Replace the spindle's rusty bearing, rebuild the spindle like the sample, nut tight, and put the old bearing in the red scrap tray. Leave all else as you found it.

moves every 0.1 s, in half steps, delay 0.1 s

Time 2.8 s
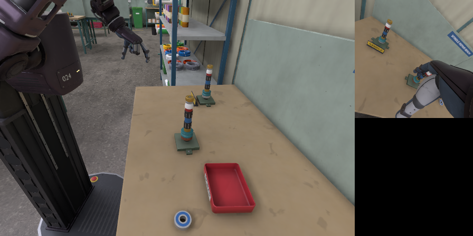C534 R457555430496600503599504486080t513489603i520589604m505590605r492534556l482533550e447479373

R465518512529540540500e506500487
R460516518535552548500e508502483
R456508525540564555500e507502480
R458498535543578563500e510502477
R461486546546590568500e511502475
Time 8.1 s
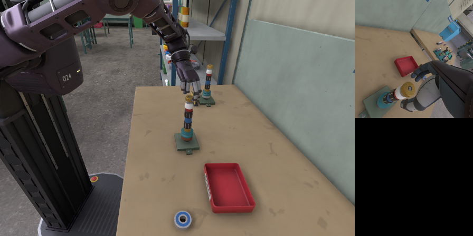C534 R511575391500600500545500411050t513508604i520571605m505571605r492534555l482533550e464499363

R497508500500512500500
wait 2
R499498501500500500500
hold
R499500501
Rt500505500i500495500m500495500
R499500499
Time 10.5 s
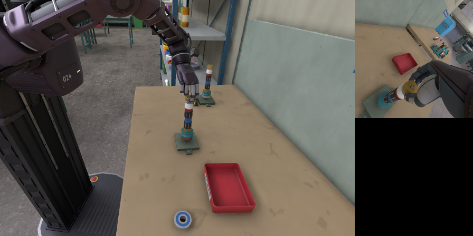C534 R511576391500600500542500409021t513522604i520556605m504555605r492534553l483533548e464500367

R500498500500458500500i498483494r500500498l500500498e513508447
R500498500500456500500e513512444
R501498501500456500500t498530487m501487494r500500498l500500498e511514446
R503498503501456499500
R502498504501456499500t493530487i499482494m501490495r500501498l500501498e494488468
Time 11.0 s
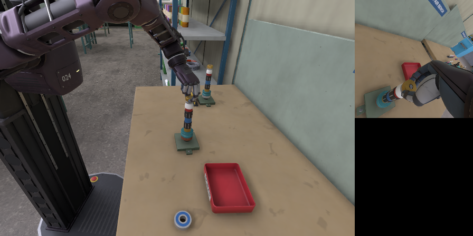C534 R511577391500600499571500430019t520522604i519557605m504552604r492533550l482533545e467502354

R503498505500456500500
R503498505500454500500t491530487
R502498504500454500500e499502459
R500498503500456500500t494530487i499483494m501487494r500501499l500501499
R500498500500452500500
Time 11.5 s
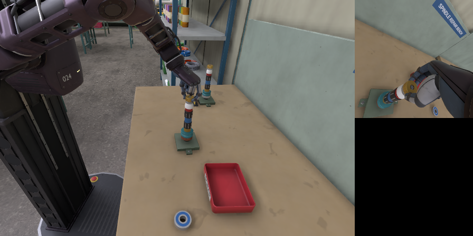C534 R511576391500600500592500462020t510523604i520556605m505555605r492534548l482534543e466500346

R499498499500444500500t503529488i498485495m500484493e501526433
R499498499500424500500e501548409
R499498499501404501500t508529488i497487495r499501499
R497498497500396500500
R497500497499398501500
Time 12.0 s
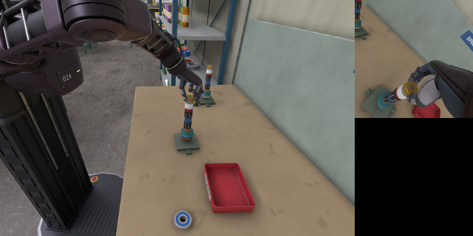C534 R511576391500600500597500524020t507523604i521554605m507556605r492536547l482535543e465507329

R497500500499406501500t507529488m497483492
R497498500500414500500
R499498499500418500500t508529488i496485495e502542477
R500498500501416501500
R499498501501410501500
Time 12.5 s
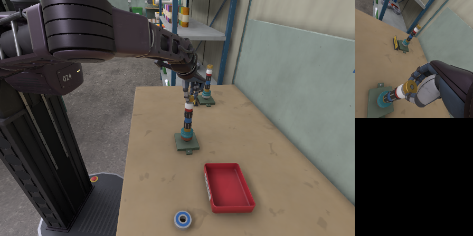C534 R511576391501600499552501585020t512523604i520556605m504555605r491536547l482535543e463514319

R497498500501404501500t503529488i498482494m501486493
R496498502500396500500e528556552
R496498502500402500500
R494500500499418501500e525508574
R494498500499448501500
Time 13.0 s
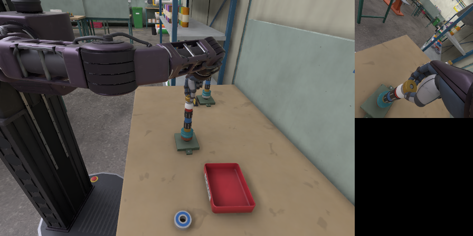C534 R512576391500600501473500596020t513523604i521557605m506555605r491536547l482535543e469530326

R494498500499474499500
hold
hold
R497498500497518500500t504521493i498488496m499488495
R497498500497538500500t501506499i499496499m500496499e490484467
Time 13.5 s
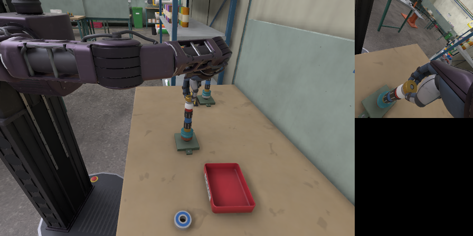C534 R512576392500600501457500590020t511523604i521556605m506555605r491536547l482535543e471530332

R499500499499572499500t500499500i500502500m500501500
R499500499499600499500t501497500i500504500m500504500e471450431
R497500500500610500500t501495500i500505500m500505500
R497498503501606499500t502490500i499509500m500510500r500500501l500499501e471398482
R499498504501590499500t501492500i498509499m500509499r500498505l500498505e474380520
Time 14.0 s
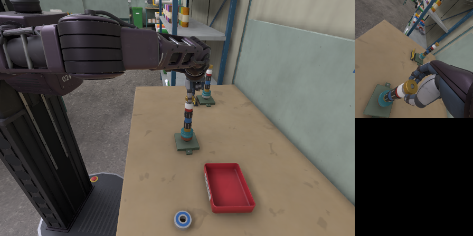C534 R511577391500600499527501596029t511519604i521561605m506560606r491536547l482535543e466521320

R497496503501570499500t501496500i499504500m500504500r500499504l500499503
R497498503503558500500i500499500r500499506l501499505
R497498503501554501500m500498500e479408586
R497500500499554501500r500499504l501499503e482430580
R496500502499562501500r500500502e493476537
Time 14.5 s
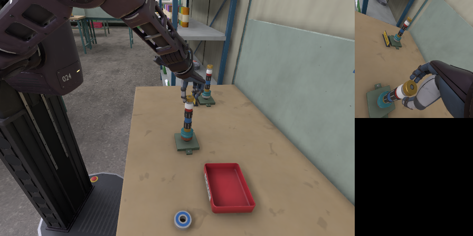C534 R511576391500600500575500566040t512513604i520565605m506566605r491534554l482533548e460494333

R497500503501574499500l500500501e510518495
R501498501503582497500r500500501e522540485
R503498503501596499500e531554501
R500498503500610500500t500505500i500495500m500495500e534556528
R497500503500618500500
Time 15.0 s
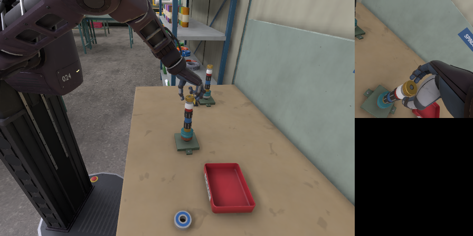C534 R511576391500600500600500501039t512513604i520565605m506565605r491534556l482533550e463497336

R497500503500620500500i500495500m500495500e516514593
R497500503500620500500t500504500i500495500m500495500e507504609
R497500503497616500500t500504500i500495500m500495500e492492619
R497498503497590500500t501499500i500495500m500495500e484488604
R499498504500558500500i499495500m500495500e483490573
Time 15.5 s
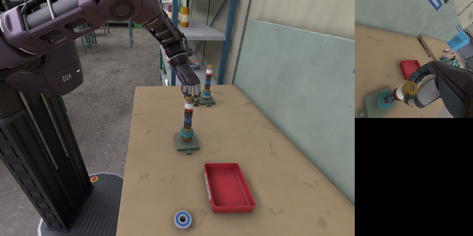C534 R511576391500600500554500416026t512518604i520557605m506557605r491534556l482533550e466501357

R499498501500512500500t501502500i499498500m500499500e494496519
R497500500500474500500t501510498i499496498m499495498r500500499l500500499e504498474
R496500502500430500500t501516497i499493498m499493497r500500497l501500498e514504424
R496498502500400500500t501517496i499492497m499492497e510502396
R497498500501382501500t499516496i499491498m500492497l501501498
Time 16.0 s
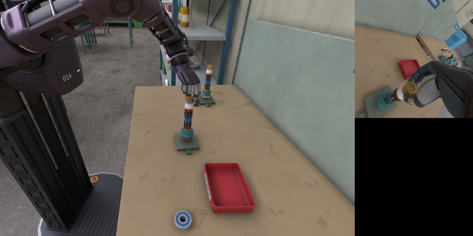C534 R512576391500600499566499425022t514521604i520555605m505556605r491534554l482533549e466500360

R497498500501378501500r500500498l501500498e498512383
R497498500500378500500t498515496r500500498e499542370
R497498500500380500500m500492497r500500498l500500498
R496498499500384500500
R496500499500386500500t497515496r500500498l500500498
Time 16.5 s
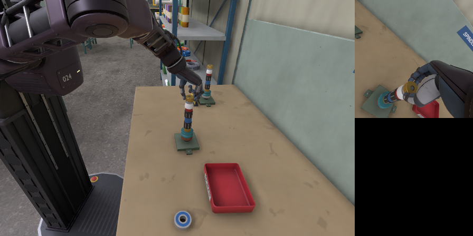C534 R511576392499600499598501517021t515521604i521554605m505555605r492534551l482533546e466506331

R497500497500396500500
R499498499503408500500
R500498497503414500500i498491497r500501498l500501499
R501498499501412499500
R501498499500410500500
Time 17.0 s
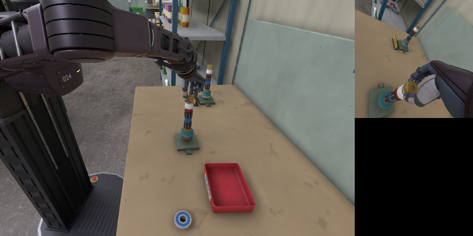C534 R511576392500600499553501584021t514521604i520555605m505556605r492534549l482534544e464514319

R501498499500404500500
R501498499500392500500
R501498499503394500500e529536572
R501498499503418500500e523508567
R501498499501454499500t498508498i499494498m500494498e514486545
